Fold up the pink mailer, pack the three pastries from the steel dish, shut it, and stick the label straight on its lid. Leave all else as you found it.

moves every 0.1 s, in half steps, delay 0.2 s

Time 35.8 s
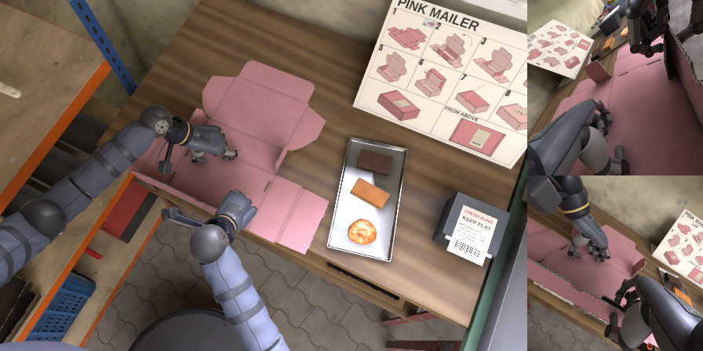C568 R467738319488599507546500589007t518530606i520560605m506545566r490540559l478540553e499713225 L454750360498600501400498496027t518483606i516425606m506457575r490460566l479461560e376701306

Rt499492500i497508502m500501507r500501503l501499503
Rt500499500m500501508r500500502l500500502 Li498489506
R500498504r500500502
R500478504m500501508r500500502l500500501
R500460504m500500507l500500501
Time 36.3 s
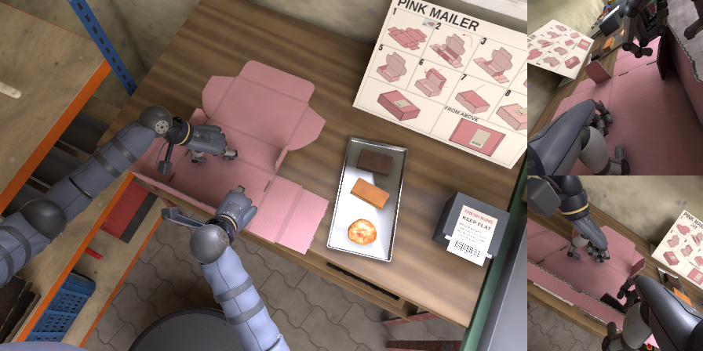C568 R467737319488599507546500589027t516517607i517575608m506544571r490541564l479539558e499713225 L454750360498600501400498496027t518483606i516425606m506457575r490460566l479461560e376701306

R503450505m500500501l500500501
R523462496503500496500m500499497
R556484476508500486500
R581502460512500480500m500500497e562496434
R588506456514502481500e566490425 Li497489506
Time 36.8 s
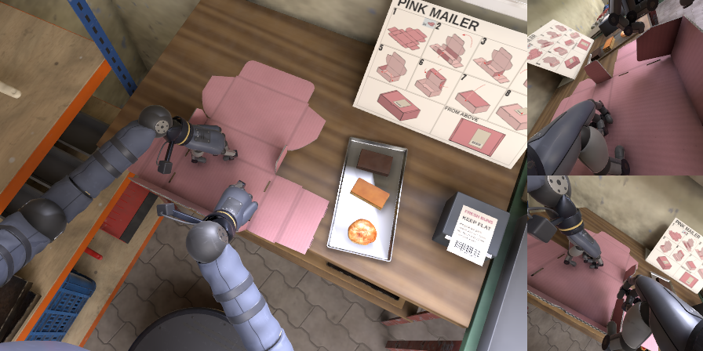C568 R470727317490599509546497589027t516518607i517575608m506544576r490541566l479539559e500712228 L454750360498600501400498496027t518483606i517425606m506457575r490460566l479461560e376701306

R587510459513502482500
R584514461513500482500 Lt502502500
R578528467515500482500
R570546473517500486500
R562562480518498488500
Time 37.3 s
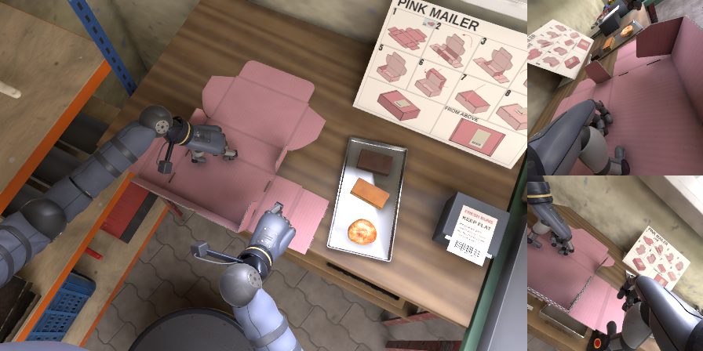C568 R493728305509597522544476587027t516518607i517575608m506544574r490541566l478539559e516709207 L454750360498600501400498496027t518483606i516425606m506457575r490460566l479461560e376701306

R556574485519496489500e515482432
R542570493516496491500
R522558502509498495500
R508546510504500498500
R504540511504500498500
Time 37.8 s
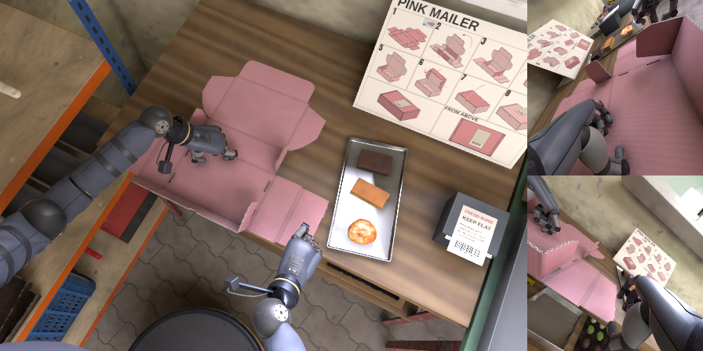C568 R508744300518591537539459582027t516518607i517575608m506544574r490541566l478539559e521705188 L454750360498600501400498496027t518483606i516425606m506457575r490460566l479461560e376701306

R505530509 L495540496t502502501
R503518505
hold
hold
R501504506 Li498488506
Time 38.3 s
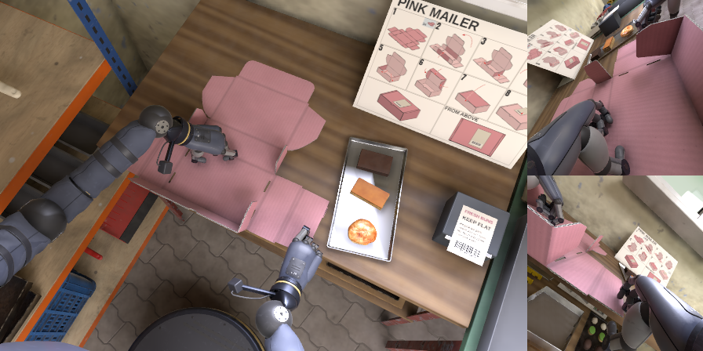C568 R508751301519590540538456581027t516518607i517575608m506544574r490541566l478539559e517707187 L454750360498600501400498496027t518483607i516426607m506457575r490460566l479461560e376701306

R501504506500500500500
R503504505
Lt501502500
R507504512
R512504523 Li497488506
R516504530
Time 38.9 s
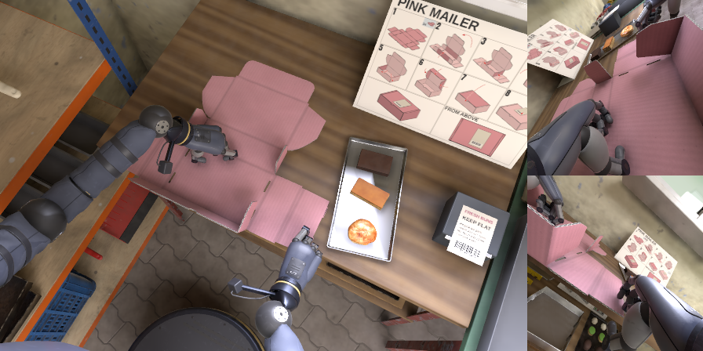C568 R508751301519590540538456581027t516518607i517575608m506544574r490541566l478539559e517707187 L454750360498600501400498496027t518483607i517425607m506457575r490460566l479461560e376701306

R516504533498498501500 Lt501502501
R512494530496492502500
R506476519490484503500
R500456516487474505500
R492444523481460506500t500502499e589428538
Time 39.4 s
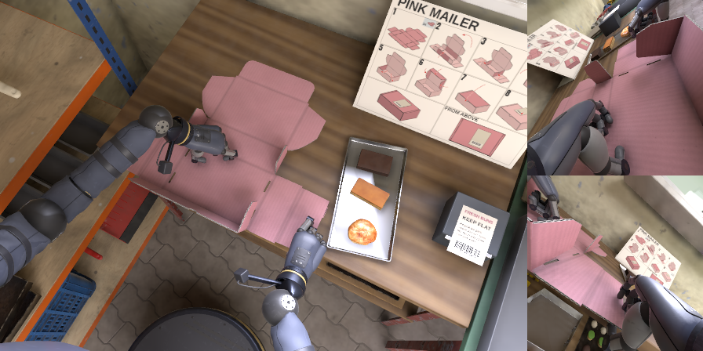C568 R511751307517590539536457583027t516518607i517575608m506544574r490541566l478539559e519707192 L454750360498600501400498496027t518483607i516426607m506457575r490460566l479461560e376701306

R481440528475448505500e597410556
R473436533472442504500e585404572
R464436538471442502500e564408584 Lt500502500i497487506
R456436545473442501500t500502499 L494540494
R447438549478448498500 L492540493
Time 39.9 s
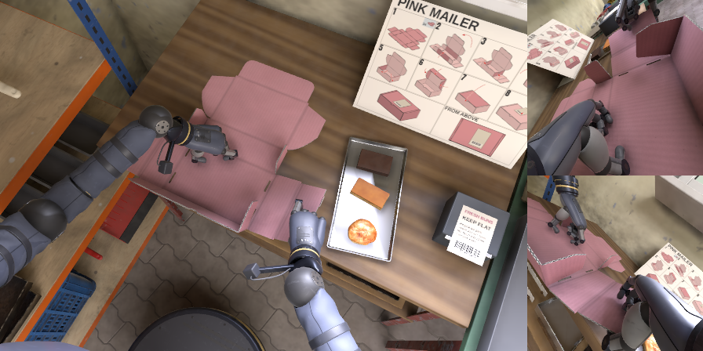C568 R507738311504596528507472596027t516518607i517575608m506544574r490541566l479539559e540688204 L454750360498600501400498496027t518483607i516425607m506457575r490460566l479461560e376701307

R439444552485456497500 Lt500503501
R432454551490468499500r500500501
R430466552493482499500t500501499
R432480551493494499500
R435490547495502498500 Lt499504500i498489506
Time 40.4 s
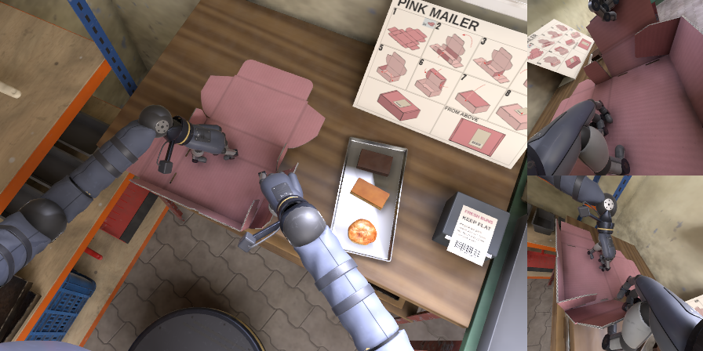C568 R491721322497600509461491592026t516519606i517575608m506544574r490541566l479539559e543674228 L454750360498600501400498496026t518482607i516425607m506457575r490460566l479461560e376701306

R442504543497516499500t501501499m500499500
R451516540498534501500t502501499 Lt499505500
R462530535498546501500t502500500
R471538530500552500500t502500500e448534531 Lt498502500i499498502
R482536521500546500500 Lt498498499i500503500m500500498r500500498l500500499
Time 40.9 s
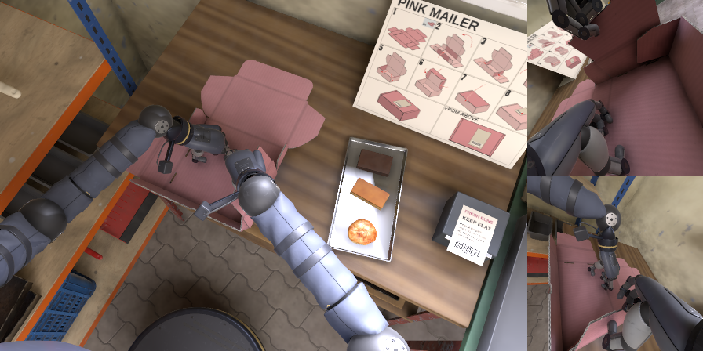C568 R474719333498600505470495595025t516519606i517575608m506543574r490541566l479539559e532677245 L454750360498600501400498496026t518482607i516425607m506457575r490460566l479461560e376701306

R493524513500530500500 Lt498495499i500505500m500500497r500500497l500500497
R515500503499506498500t501500500 Lm500500497
R536470491499478498500t503499501 Li500504501m500500497r500500497l501500497
R549448482498462501500i498499499 Lt500498500i500502501m500500497r500500497
R549440478498458501500t500499501i499499500 Li500500502m500500497r500500497l500500498
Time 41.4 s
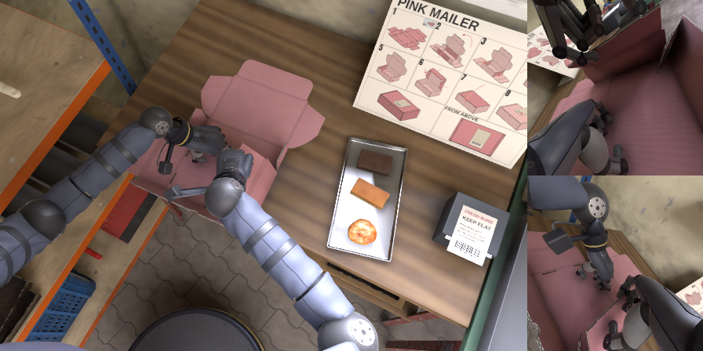C568 R469723336500600505500495600025t515520605i518576608m506543574r490541566l479539559e524682250 L454750359497600501400497496024t516481606i517427605m506456572r490460564l479461558e376701306

R537452484498466501500 Lt500500501m500500497r500499498
R520474496498482501500 Li499498503l500499499
R508494502498492501500t499500500 Lm500500501r500499501l500499501
Ri500501500 Lt500501501m500500502
Lm500500503r500500502l500501502
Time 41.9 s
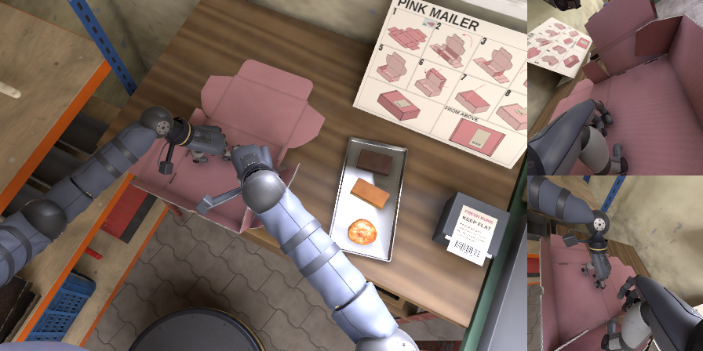C568 R479710331499600504470496595026t517518607i516575608m506543574r490541566l479539559e536672243 L454750359497600501400497496022t516479605i517428604m506456568r490459560l479460555e376701306

Lt500502501i499498503r500500502
Lm500500502l500501502
Rt500500501i500501502m500500501 Lm500500502r500500502
Rt501496508i500507510m499501512r499500503l501500501
Rt503486515i501518516m498511532r499501525l502496512 Li499497503
Rt498476515i503524513m498540546r496526550l499510539
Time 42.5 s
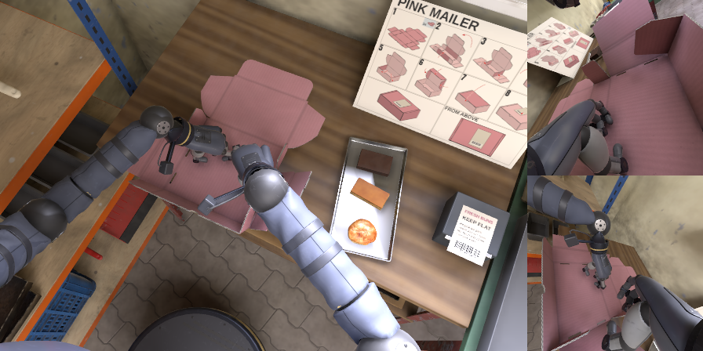C568 R480710331498600503468496595026t516518607i516576608m506543574r490541566l479539559e536672243 L454750359497600501400497496022t516479605i517428604m506457571r490459563l478461558e376701306

Rt499475508i504518506m498559537r497555550l494542547
Rt498484502i504508502m500551518r498563528l491563530
Rt499494499i502503500m500524502r501535507l494551506
Rt499497499i501503499m500509499r501515498l499525495
Rr500507499l500510495
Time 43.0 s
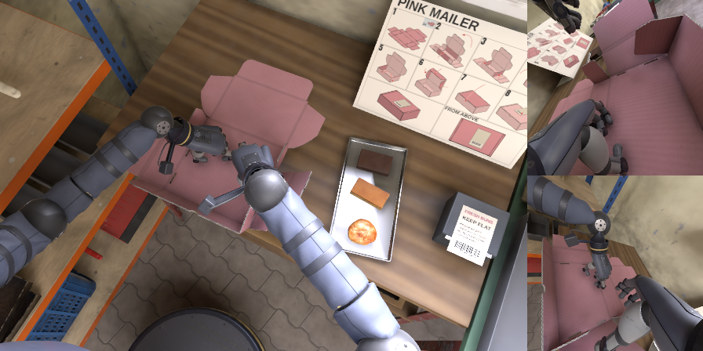C568 R480710331498600503468496595095t516490624i520603625m504597626r487588623l474575610e536672243 L454750359497600501400497496022t516479605i517428604m506457572r491459564l478461558e376701306

R501504506t500506501i500499500m500496500r500500499l500496502 L494532497
R492510511499498498500t500515501i500490500m500488500r500489500l500493503 L492508498
R481518515497494499500t500516501m500488500r500489500 L489478497
R475520516497492499500t500513500i501492499m500488500r500489500l501491502 L485452497499494503500m500500502r500500502l501500502
R471518514499492498500t500512500i501491499m500488500r500489500l500487502 L479434495500488500500t500501500
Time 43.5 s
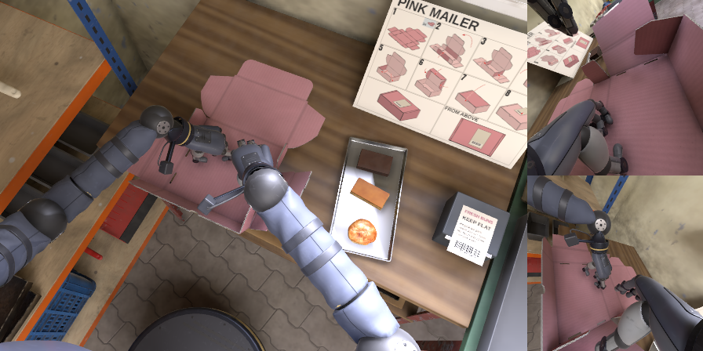C568 R479710331499600503468496595095t515492624i520600626m504602625r488602622l472598606e536672244 L454750359496600501400496496022t516479606i517428605m506457572r491459564l478461558e375701306

R471518509499492498500t500514500i500488500m500488500r500489500l500486501 L468440483501480497500l500500501
R472518511497492499500i500488500m500488500r500489500l500494500 L457452476501470497500
R474520514497492499500t500503500i500495500m500495500r500495500l500497500 L448460472499462498500
R474524514500492500500t500502500i500495500m500495500r500495500l500499500 L445462471501460497500
R479554512500488500500i500498500m500499500r500497500e481514511 L446464468501460497500
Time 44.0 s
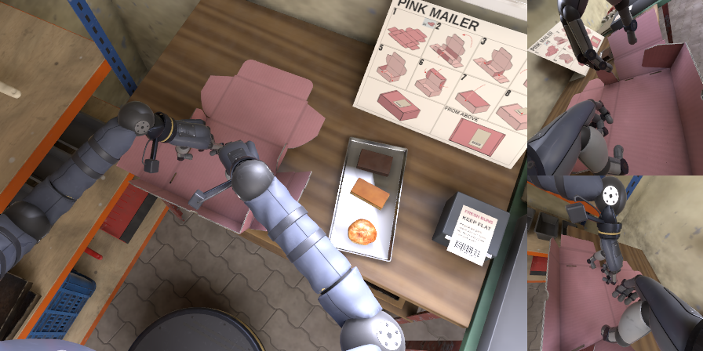C568 R472716335500600500461499592049t515516624i521581625m504580625r488581622l472579609e530674250 L446736356497600500402497481025t516481606i516425607m506457574r491459566l479461559e365702304

R485588510500484500500t500511498i500494499m500497499 L447466465501458497500
R490608508500482500500t500502500i500499500m500499500 L447470465499458498500
R492608502500484500500t500509499i500494500m500496500 L447476465498462496500
R496580500501490502500t500495501i500500501m500500501 L445486462495464496500e463514445
R499548498 L445496457494466494500
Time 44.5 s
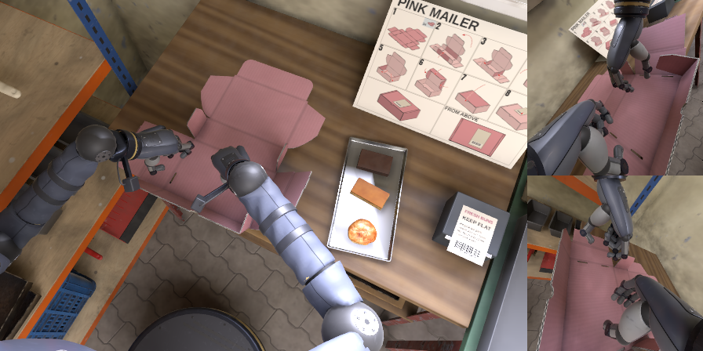C568 R467730339500600499451500587038t515522624i521575625m504576625r488576622l472578609e524680252 L433727348500600500415500448025t516481606i516425607m506457574r491459566l478461559e350706293

R502530499502498499500 L447502454494468494500
R502528499 L446504452493468495500
R503528496i500502500 L446506456492470493500
R503528496t499499500i500503500 L452508462492472493500
Ri500504500 L470506478495482496500
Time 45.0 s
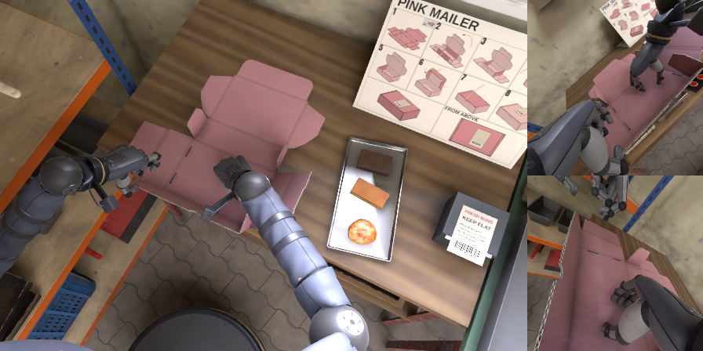C568 R466745339500600501445499583040t516519624i521573625m504575625r488576622l472578609e520684252 L417724335507600496439501421025t516481606i516425607m506457574r491459566l478461559e339709276

Rm500501500 L489504492497492499500
Ri500505500 L498502501
hold
Ri500505501
Rt499500501i500504501
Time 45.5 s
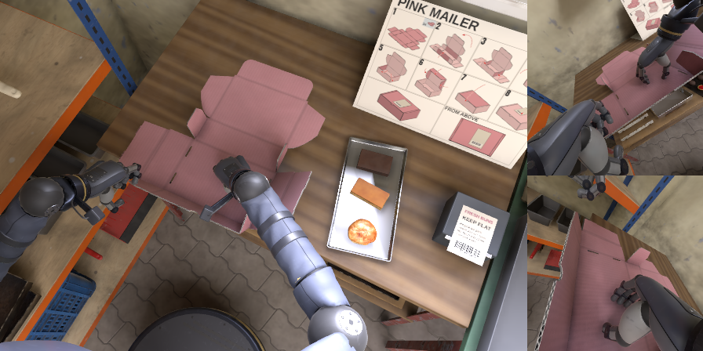C568 R466745339500600500445500583041t515518624i521574625m504575625r488576622l472578609e519684252 L409725329511599494451500413025t516481606i516425607m506457574r491459566l478461559e334709265

Rm500502501
Ri501505501
L501504506
L502504508
hold
L503504505
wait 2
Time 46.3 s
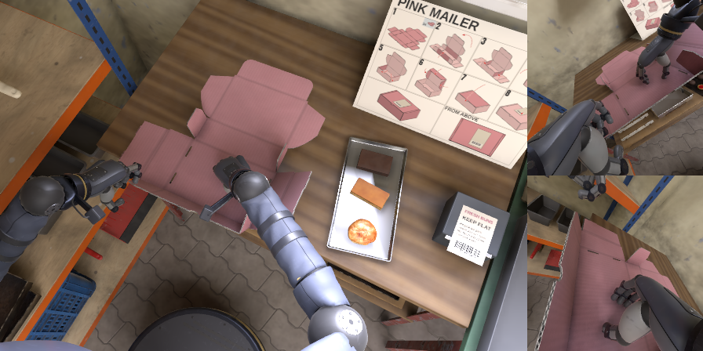C568 R466745339500600500445500583041t515519624i521575625m504575625r488576622l472578609e519684252 L410725329511599494451500413025t516481606i516425607m506457574r491459566l478461559e334709266

Rt499499501 L484520488499492498500
L465540474498484496500
Ri500505501 L457558480499488498500
L461564499
L483548523
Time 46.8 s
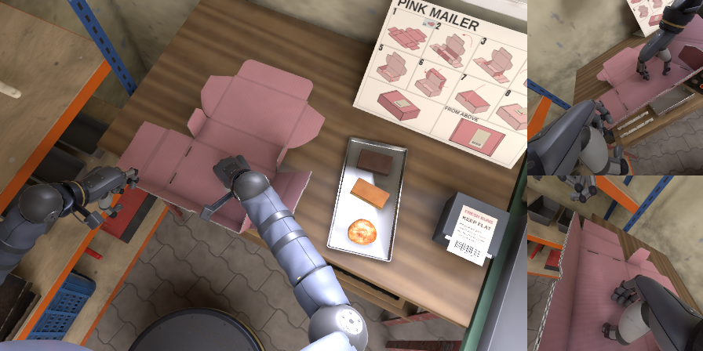C568 R466745339500600500445500583042t515518625i521575625m504575625r488576622l472578609e519684252 L406729326513599494456500410025t516481606i516425607m506457574r491459566l478461559e332709258

R505530497i500503500 L509524541
L522508549
L525502550i500499500
L530498547
Rm501500500 L536496542
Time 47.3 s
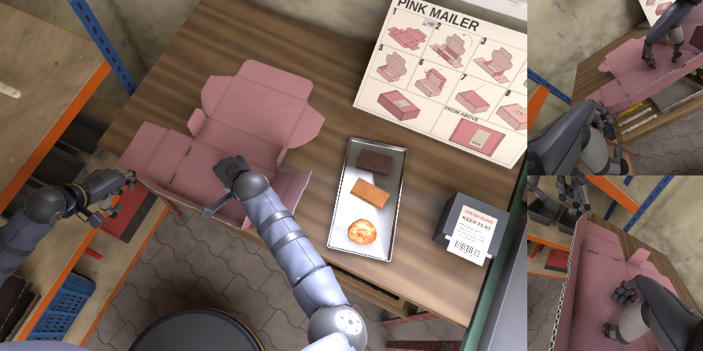C568 R465745339500600500445500583042t515519625i521576626m504576625r488576622l472578609e519684252 L403739332513599495457501410025t516481606i516426607m506457574r491459566l478461559e331708257

Rt500499500i500502500 L548494526
Ri500501501 L559492509
L567492489i500499500
L571494475
Ri500502500m499500500 L572500465i500499501
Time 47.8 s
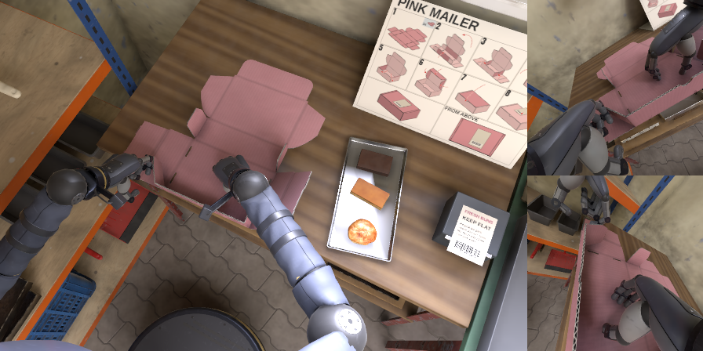C568 R465745339500600500445500583043t515518625i521576625m505575625r488576622l472578609e519684252 L414737339513599494458500409026t516481606i516425607m506457574r491459566l478461559e342712267

Rt500501500 L565506464
L540506478
Ri500501500 L515504494i500501500
hold
Rm500499500 Lm500500501
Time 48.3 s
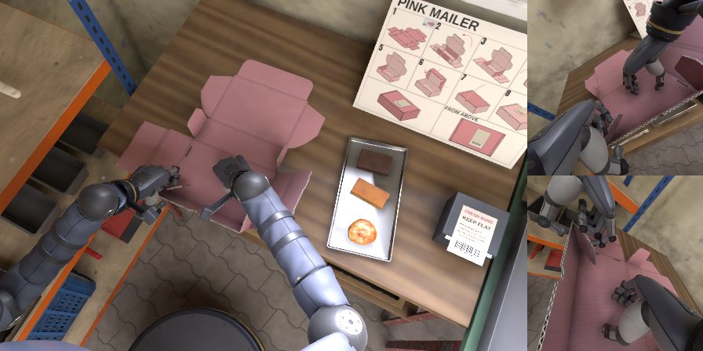C568 R465745339500600500445499583043t515518624i521576625m504576625r488576622l472578609e519684252 L430737331513599495457501409026t516481606i516424608m506457574r491459566l478461559e353717266

Rt500501500i501500500
Lt501495500i501506499
L501506511t501489500i502512499
Rt500504500i500498500m500499500 L504508516i500502500
Rt500509500i499496500m500498500 L505508518t500498500i500500499
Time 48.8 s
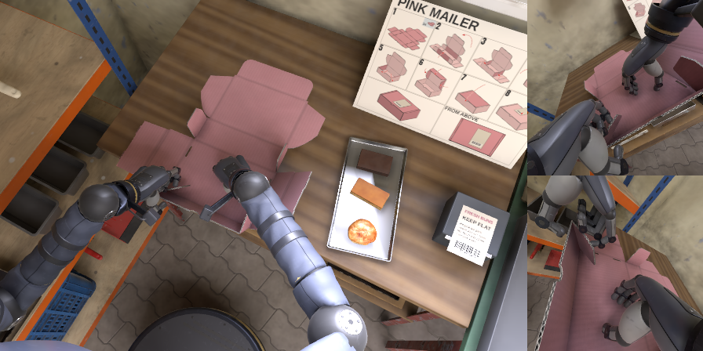C568 R465745339500600500445499583043t515518624i521576625m504575625r488576622l472578609e519684252 L430736331513599495457501410025t517481606i516425608m506457574r491459566l478461559e354717266

Rt500509499 L506508515t500498498i501504497m500500498r499500498l501500499
L507508517t500491496i502514494m500500497r499500497l501500497
R505528497t501507500 L507508517t501486494i503516493m500500497
Rt501505500 L507508517t501488496i502510496m500500497r500500497l501500497
Rt501504500i500497500m500501500 L504508516t502486496i502510498m500500497r500500497l501499497
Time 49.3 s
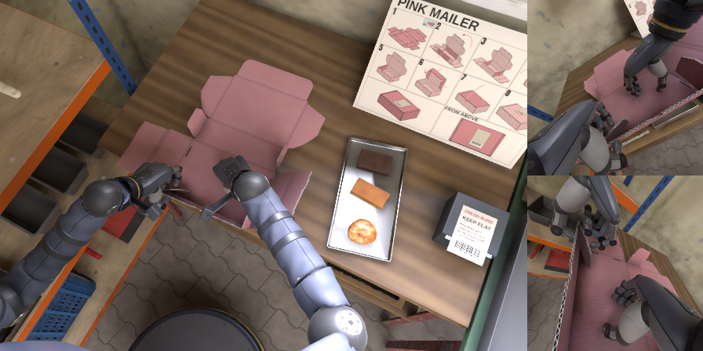C568 R465745339500600501445499583041t515519624i521577625m504573625r488576622l472578609e519684252 L431738334513599494457500410012t517473605i518436605m506456572r490459564l479461558e355717268

Rt500503500 Lt502486496i501507500m500500497
Rt500502500 L502508508i501508499m500500497r500500497l500500498
Lt501488495m500500497l500500498
Ri500498500 Lt500493496i499506498m500500497r500499497l500500498
Rt500502500 Lt499496498i498504499m500500497l500499498
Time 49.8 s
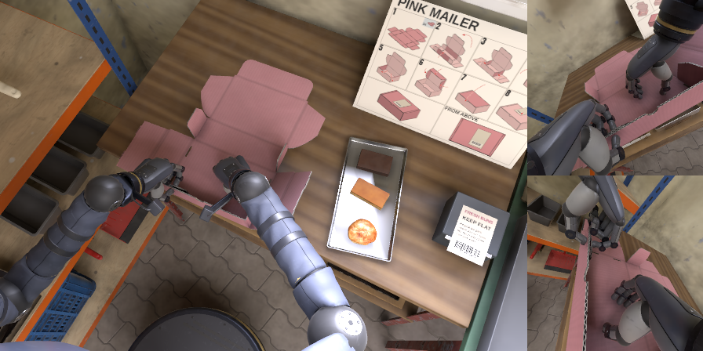C568 R465745339500600501445499583041t515519624i521576625m504574625r488576622l472578609e519684252 L432737336513599495458501409001t518465605i521444604m506456567r490460560l479460554e356717270

R507528496 Lt500498499i500502499m500500499r500500499l500500499
Lt501501501i502501500m500500502r500501501l500500501
Rt500503500i500498500 Lt501503501i502499500
Lt500504501i501498500
Rt500504500 Lt500505501i501496500r500500501
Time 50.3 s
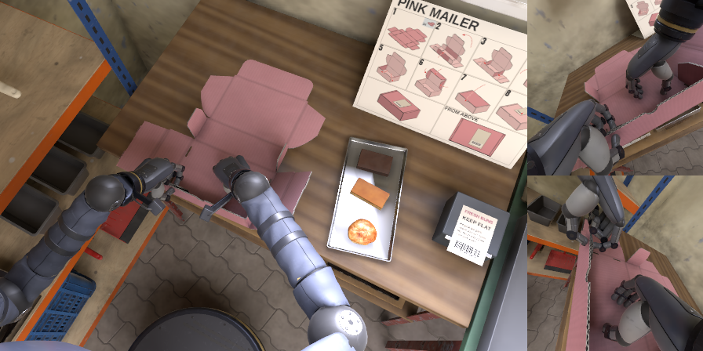C568 R465745339500600501445499583042t515518624i521576625m504574625r488576622l472578609e519684252 L432738336513599495458501409000t519465605i521443605m506456564r490459558l478460552e356717270

Lt499508501i500491501m500500502r500500502l500500502
Lt497515501i498482502m500500503r500500503l500500503
Lt496514500i496485502m500500504r500500504l500500503
Lt498508500i497492501m500502508r500500504l500500503
R505528497 Lt500501500i497499501m500502509
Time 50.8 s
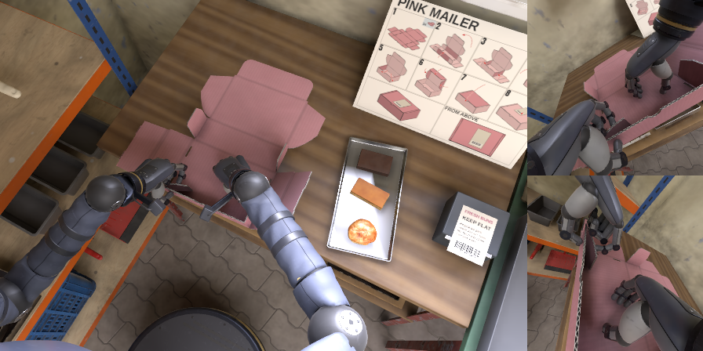C568 R465745339500600500445499583042t515518624i521576625m504574625r488576622l472578609e519684252 L432738336513599495457501409016t518476606i522433606m506456566r490460561l478460555e356717270

L501496502i498500500m500501509r500500502
L501476502t500498500i498500500m500499508r500500502l501500501
L502458504t500499500m500497507
L503448505m500498501l500500501
L482460512504500500500m500499498l500501501
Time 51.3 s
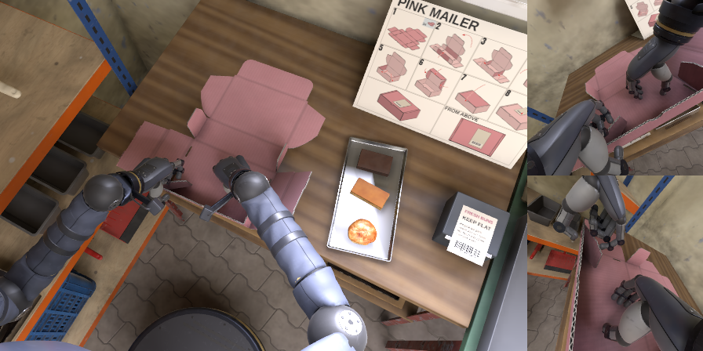C568 R465745339500600500445499583042t515518624i521576625m504574625r488576622l472578609e519684252 L432736336513599495457500410026t516482607i517425608m506458574r490460565l478460558e356717271

L445484528514498501500m500500496
L416502539522498502500
L409504543523498501500
L413508541523500501500
L419514540525500500500
